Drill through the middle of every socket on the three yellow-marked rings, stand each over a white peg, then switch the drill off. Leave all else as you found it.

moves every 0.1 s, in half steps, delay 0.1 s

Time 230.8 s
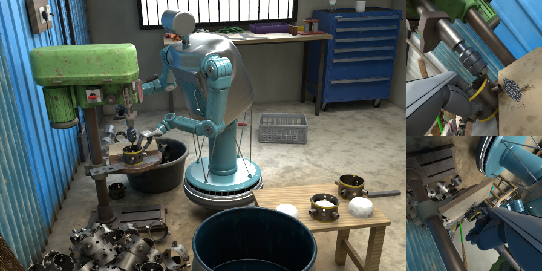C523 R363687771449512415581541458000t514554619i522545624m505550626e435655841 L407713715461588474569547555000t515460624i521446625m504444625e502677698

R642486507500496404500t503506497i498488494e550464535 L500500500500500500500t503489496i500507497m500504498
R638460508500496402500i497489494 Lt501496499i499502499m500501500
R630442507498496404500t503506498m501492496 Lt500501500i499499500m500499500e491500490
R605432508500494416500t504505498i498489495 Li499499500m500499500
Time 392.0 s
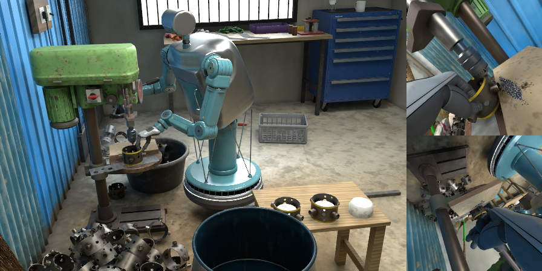C523 R358685772447504415573553457000t514555619i521544623m505538619e434658838 L407713715470594483578535552000t515460624i521447626m504445625e492675683

R486488508503496503500 L501500502
hold
hold
R486488508
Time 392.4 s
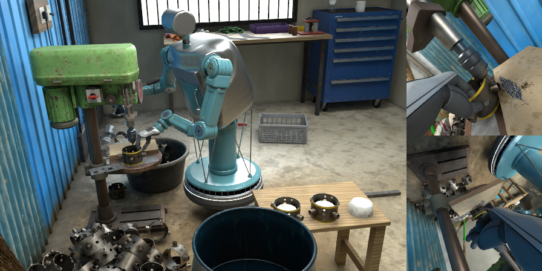C523 R358685772447504415573553457000t514555619i521544623m505538619e434658838 L407713715470594483578535552000t515460624i521447626m504445625e492675683

R486488508503496503500
hold
hold
hold
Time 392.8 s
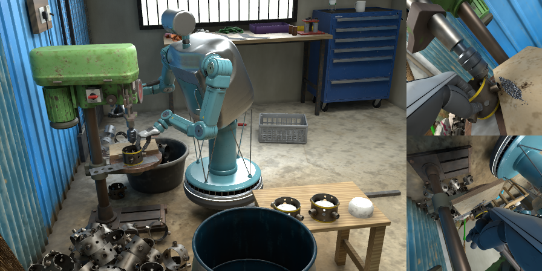C523 R356683772448503415572555457000t514555619i521544623m505538619e432657838 L407713715470594483578534552000t515460624i521447626m504445625e493675683

hold
hold
Lt502490497
hold
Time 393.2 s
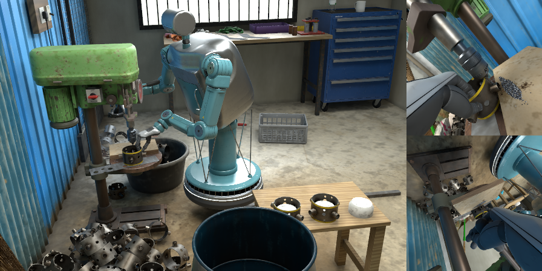C523 R356683772448503415572555458000t514555619i521544623m505538619e432657838 L407713715470594483578534552000t515460624i521447626m504445625e493675683

R505498509503498497500t506521487i496479488m500498499 Lt502488496i499510496
R525508507502498480500t505516490i497482490m500500501 Lt503483493i499513494m500506497
R550520508501498462500t505513493i497484491m500501501 Lt503482493
R586524508501498441500t504510495i497484492m500502502
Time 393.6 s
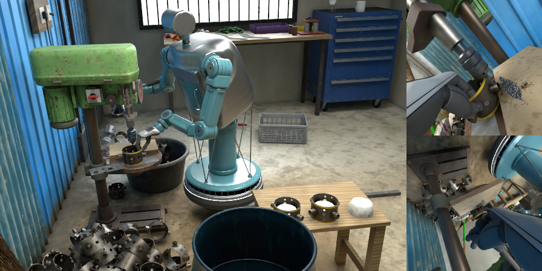C523 R358685771448506415575551458000t514555619i521545624m505538619e433657838 L407713715470594483578534552000t516460624i521448626m504445625e493675683

R615524507502498422500t504509496i498486493m500503502 Li498513495
R634508508500498410500t504508496i498487493
R642486507500496404500t504507497i498486493e553466536
R640462506500496402500i498487494e553460536
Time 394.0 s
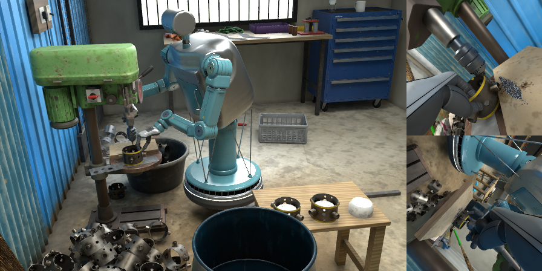C523 R380691771457530415590507457000t513554619i521546624m505538619e442654844 L407713715470594483578534552000t516460624i521448626m504445625e493675683

R630442507498496404500m500504503 L498500501496498501500
R604434506498496417500t504506498i498488494 L500496500488494510500
R580434507500494431500t503505498 L501492498482492516500
R552446507499494448500 L502488487486494515500
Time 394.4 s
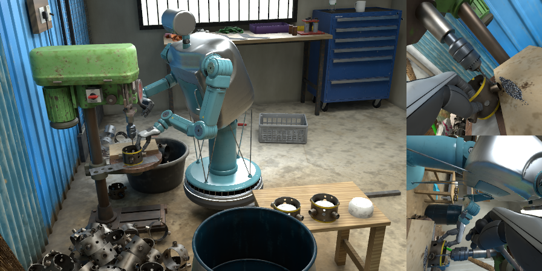C523 R408682771483549414576450457000t514554619i522546624m505538619e454645850 L407713715468593480576538552000t516460624i521448626m504445625e492675684

R531462507498496465500t502504498i497491496m500503502 L502486479492498509500
R515480508497496482500t501501499i499498499m500501500 L504486472497498503500
R504492507498496492500t500499500i501500500 L507484467499496502500
Rt501499500i502500500m500502501 L516482449499492502500
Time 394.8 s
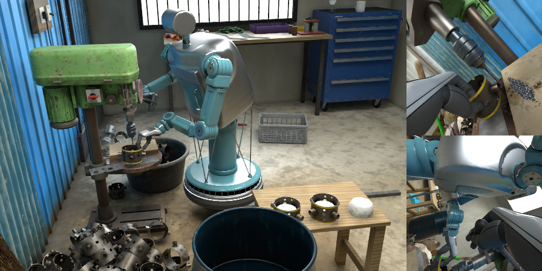C523 R416675771497551414561433458000t513553619i521546624m505538619e456640853 L407711710463589473572546552000t516460624i521448626m504445625e494676683

Rt500498501i500502501m500503501 L526480425498484501500e523500453
Rt500496501i500502500m500504501 L538484403498476501500e532500446
Rt500490502i500507500m500510503 L546486390499472502500e540498446
Rt499476504i500517500m499519505 L553488386499468502500e548496450
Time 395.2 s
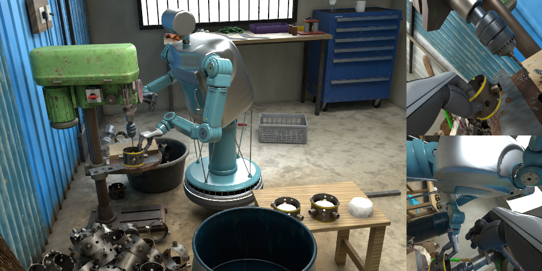C523 R416675771499551414561432459000t514554619i523549625m505538618e455640853 L412707695466589469566546559000t516460624i521448626m504445625e499676674

Rt499462504i501527499m499522506 L555486385498468501500e546492453
Rt500448504i502528502m498534509 L558486386498468501500e546488453
Rt499448503i500523502m498537509 L560484386498466501500e547486455
Rt500483500i498510502m499521503 L563480389498466501500e546484457
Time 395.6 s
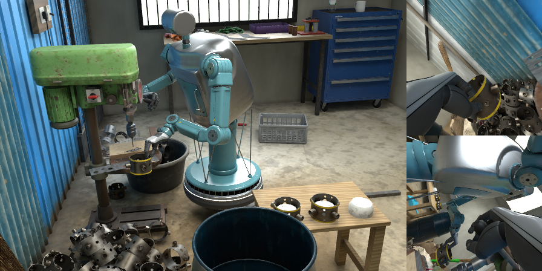C523 R416674772499550414561432459025t515525623i524570625m504558623e456640854 L424705670474589462551546573000t516461624i521448626m504445625e509674663

Rt500505501i498504501 L565478391498468501500e547480456
Rt500512501m500503500 L568478394498468501500e556482473
Rt500507501 L571476395498466501500e557482481
L574474400498468501500e560484490
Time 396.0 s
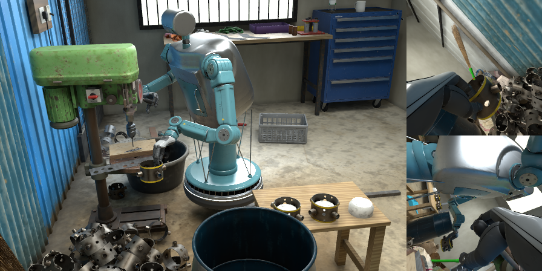C523 R416674772499551414561432459056t514509623i522580626m503579626e455640854 L437701649482589458534546582000t516461624i521448626m504445625e520670654

R501498502t501501501i499499499m501500500 L579472403496468501500e559480488
R500494508 L585470408496468501500e560480497
R501488518 L588468411498468501500e559476495
R502482533 L594468417498470499500
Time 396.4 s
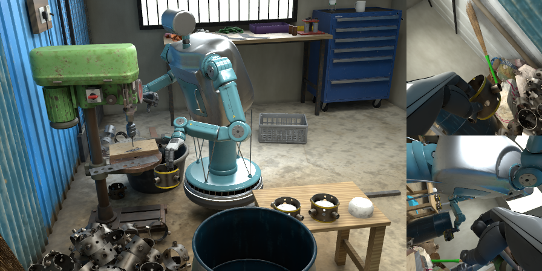C523 R416674773499551414561432459050t515514624i521579625m504579626e456639854 L456695625493589454511546588000t516461624i521448626m504445625e533666652

R501474544 L597468421498470499500
R499468552 L601468428498470499500
R501466558 L606468435498472499500e563444479
R501466560 L612468441498472501500e566436484
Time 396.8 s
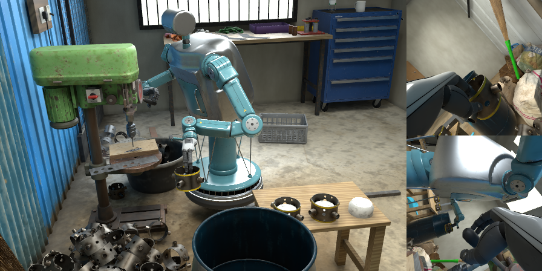C523 R416668781499551414561432459050t515514624i521579625m504579626e459634856 L477689608504589454492546588000t516461624i521448626m504445625e546657648

R501466558 L614470447498472501500e568436498
R501470552 L618474454498472499500e566438511
R502476541 L621476459498474499500
R501488523 L623478465498476499500
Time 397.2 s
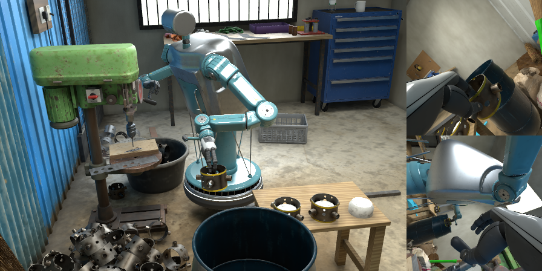C523 R417662793499551414561432459050t515514624i521579625m504579626e463628858 L498684597511589456476546586000t516461624i521448626m504445625e561643647

L627482470498476499500
R498500501 L630486475499474498500
L632490479499476498500e542468564
L631494483498478499500e536468562
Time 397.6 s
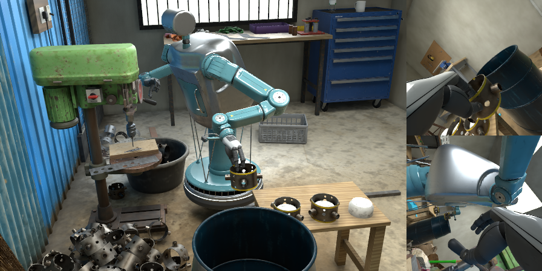C523 R417660797499551414561432459050t515514624i521579625m504579626e463627858 L525680590519589458462546580000t516461624i521448626m504445625e574635659

L632496487498478499500e529472560
L631500492498478499500e523476556
L632502494498478499500e517482549
L630506494498480499500e512482540
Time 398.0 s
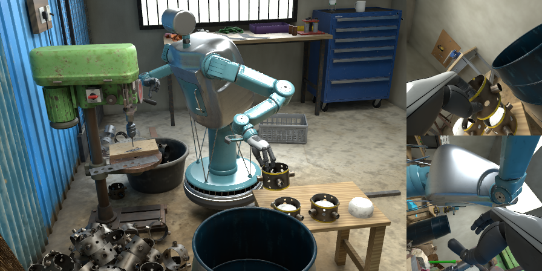C523 R417660797499551414561432459050t515514624i521579625m504579626e463627858 L556679586526589462448546572000t516460624i521448626m504445625e581628672

L630510496499480498500e509484531
L629514497499480498500e506492525
L629518497498480499500e502498514
L629520499498480499500e500502508
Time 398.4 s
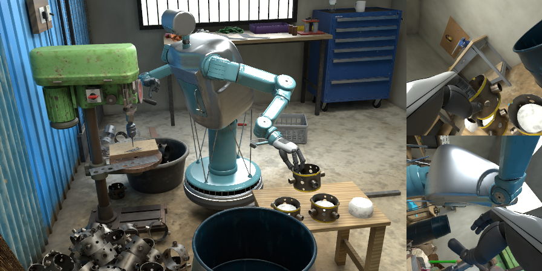C523 R416660797499551414561432459050t515514624i521579625m504579626e463627858 L584681585531589467437545563000t516461624i521448626m504445625e583625679

L627524499499480498500e498504494
L625528500499482498500e495512485
L623528498499482498500e493514477
L613528499498484499500e491516471
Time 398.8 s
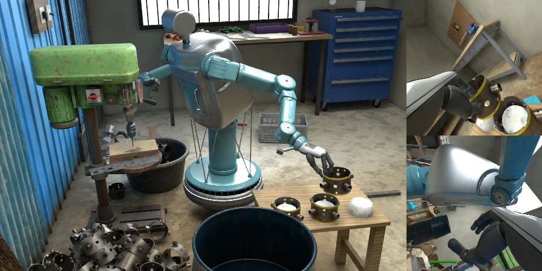C523 R416660797499551414560432459050t515514624i521579625m504579626e463627858 L612687585536589472429546554000t516461624i521448626m504445625e583625679

L594526499499486498500
L566518499499490498500
L542510500499492498500
L517504501
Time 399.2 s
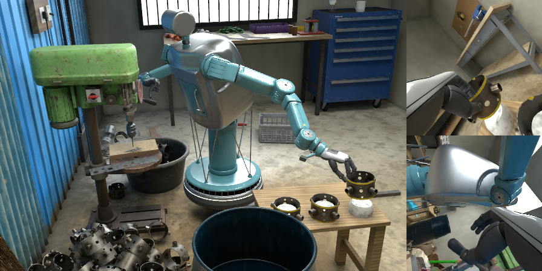C523 R417659797499551414561432459050t515514624i521579625m504579626e463627858 L633692585539589475424546546000t516461624i521448626m504445625e581628672

hold
hold
hold
hold
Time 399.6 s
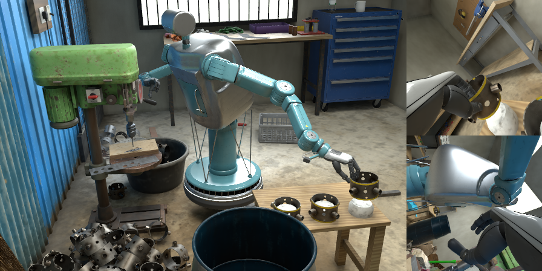C523 R417660797499551414561432459050t515514624i521579625m504579626e463627858 L635693585539589476423546545000t516461624i521448626m504445625e580629671

L499498498
L499498498499500496500
L499498498
hold
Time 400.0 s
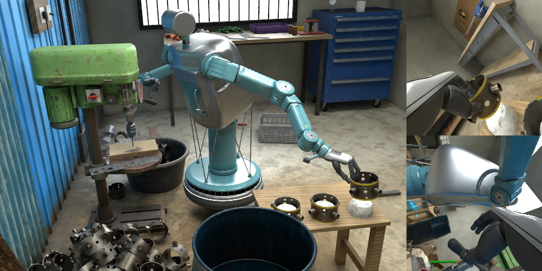C523 R417660797499551414561432459050t515514624i521579625m504579626e463627858 L635693585539589476423546545000t516461624i521448626m504445625e580629671

hold
hold
hold
hold
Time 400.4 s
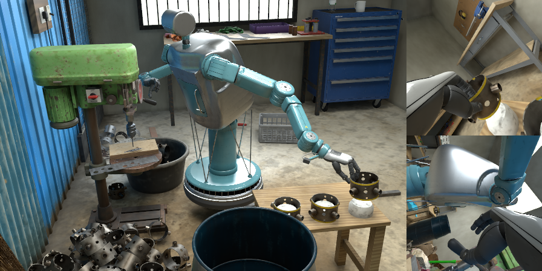C523 R417660797499551414561432459050t515514624i521579625m504579626e463627858 L635693585540588476424547545000t516461624i521448626m504445625e580630670

hold
hold
hold
hold
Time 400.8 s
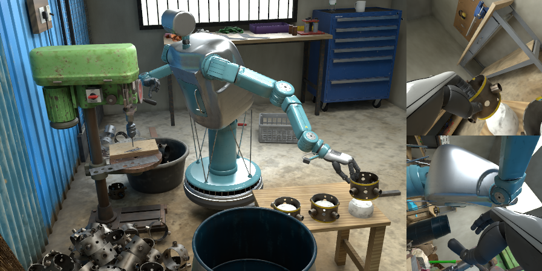C523 R417660797499551414561432459050t515514624i521579625m504579626e463627858 L635693585540588476424547545000t516461624i521448626m504445625e580630670

L500502500499498502500
L500510500500494508500
L500520500502488512500
L500530500502484514500
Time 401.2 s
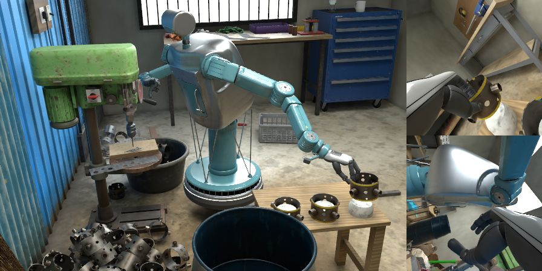C523 R417660797499551414561432459050t515514624i521579625m504579626e463627858 L635694585538590477422544543000t516461624i521448626m504445625e580630670

L500534500502488512500
L500536500502494506500
L501536502501496502500
L500534500
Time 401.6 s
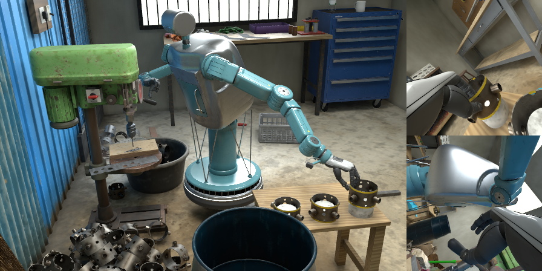C523 R417660797499551414561432459050t515514624i521579625m504579626e463627858 L635702585532593482415537537000t516461624i521448626m504445625e577634665

L500532500
L500530500
L500526500
L500520500
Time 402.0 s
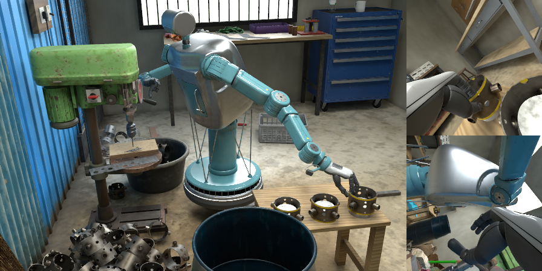C523 R417660797499551414561432459050t515514624i521579625m504579626e463627858 L635709585531593482414536536000t516461624i521448626m504445625e573639661

L500512500
L499504498
hold
L500498500
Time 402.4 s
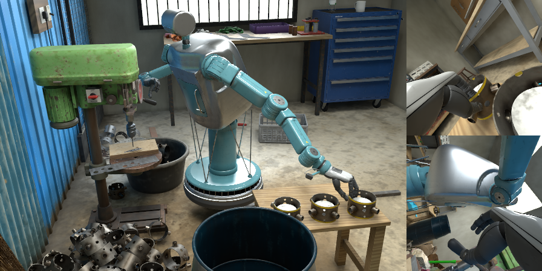C523 R417660797499551414561432459050t515514624i521579625m504579626e463627858 L635713585531593482414536536000t516461624i521448626m504445625e570641659

hold
hold
hold
hold
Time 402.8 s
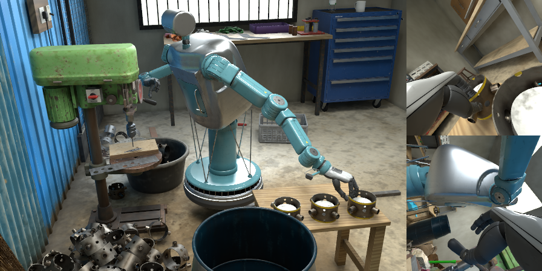C523 R417660797499551414561432459050t515514624i521579625m504579626e463627858 L635713585532593482414536536000t516461624i521448626m504445625e570641659

hold
hold
hold
hold
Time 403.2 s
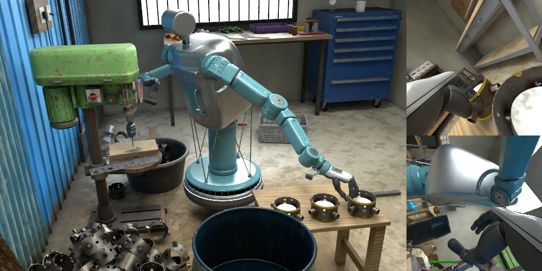C523 R417660797499551414561432459050t515514624i521579625m504579626e463627858 L635713585531593482414536536000t516461624i521448626m504445625e570641659

hold
hold
hold
hold
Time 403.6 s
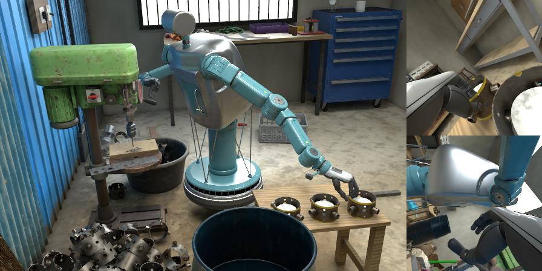C523 R417660797499551414561432459050t515514624i521579625m504579626e463627858 L635713585532593482414536536000t516461624i521448626m504445625e570641659

hold
hold
hold
hold
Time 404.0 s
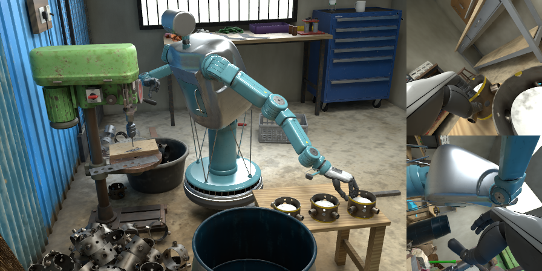C523 R417660797499551414561432459050t515514624i521579625m504579626e463627858 L635713585532593482414536536000t516461624i521448626m504445625e570641659

hold
hold
hold
hold
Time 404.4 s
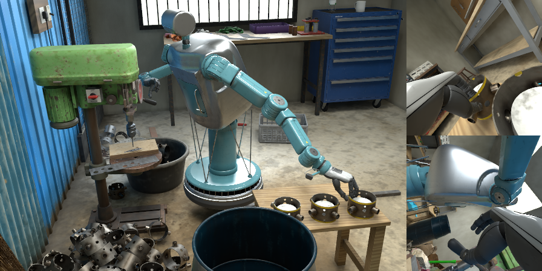C523 R417660797499551414561432459050t515514624i521579625m504579626e463627858 L635713585532593482414536536000t516461624i521448626m504445625e570641659

hold
hold
hold
hold
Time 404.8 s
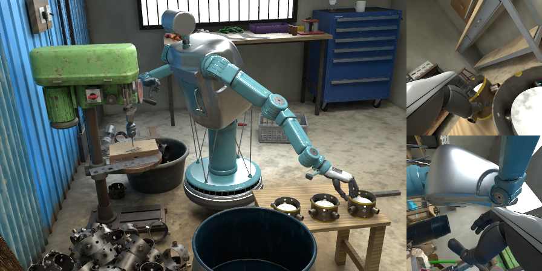C523 R417660797499551414561432459050t515514624i521579625m504579626e463627858 L635713585532593482414536536000t516461624i521448626m504445625e570641659

hold
hold
hold
hold
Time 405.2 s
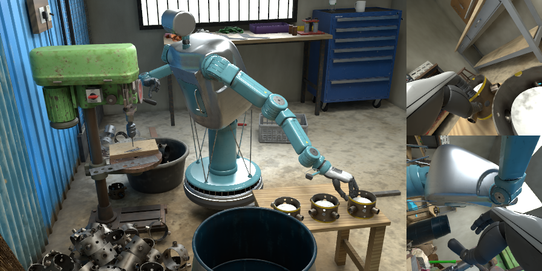C523 R417660797499551414561432459050t515514624i521579625m504579626e463627858 L635713585532593482414536536000t516461624i521448626m504445625e570641659

hold
hold
hold
hold
